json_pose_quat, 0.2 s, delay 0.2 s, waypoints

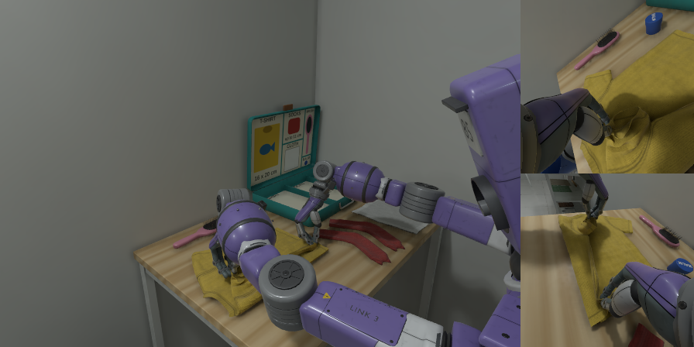R 668 -139 34, -43 -2 -90, 64 70 -31, 0, tips 17 48 121, 23 58 127, 3 52 124, -12 49 122. L 714 145 43, -31 -2 -95, -95 1 31, 0, tips 14 -48 120, 19 -60 126, 3 -54 125, -12 -51 122. Base. Camera 95 592 581, 71 -63 -33, -67 -74 -2
{"right": {"position": [0.668, -0.139, 0.034], "rotation": [0.199, -0.375, -0.901, 0.092], "gripper": 0.000, "thumb": [0.017, 0.048, 0.121], "index": [0.023, 0.058, 0.127], "middle": [0.003, 0.052, 0.124], "ring": [-0.012, 0.049, 0.122]}, "left": {"position": [0.714, 0.145, 0.043], "rotation": [0.118, 0.696, -0.700, -0.105], "gripper": 0.000, "thumb": [0.014, -0.048, 0.120], "index": [0.019, -0.060, 0.126], "middle": [0.003, -0.054, 0.125], "ring": [-0.012, -0.051, 0.122]}, "base": [0.000, 0.000, 0.000]}

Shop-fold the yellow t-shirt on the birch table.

{"right": {"position": [0.671, -0.140, 0.030], "rotation": [0.194, -0.375, -0.901, 0.094], "thumb": [0.020, 0.074, 0.106], "index": [0.019, 0.034, 0.115], "middle": [0.004, 0.045, 0.120], "ring": [-0.012, 0.050, 0.122]}, "left": {"position": [0.720, 0.146, 0.035], "rotation": [0.116, 0.697, -0.700, -0.104], "thumb": [0.020, -0.071, 0.107], "index": [0.020, -0.035, 0.116], "middle": [0.004, -0.044, 0.120]}}
